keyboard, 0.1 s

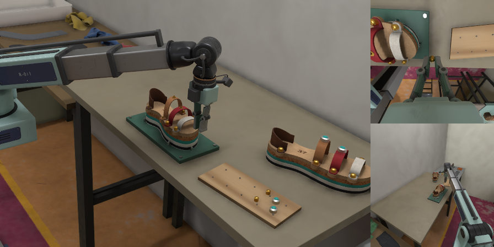R 90 669 1218, 0 100 0, 66 -1 -75, 11. Base. Camera 795, 3 48 88, 100 -7 0

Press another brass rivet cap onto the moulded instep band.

> a15 r4 w15 e1 x11
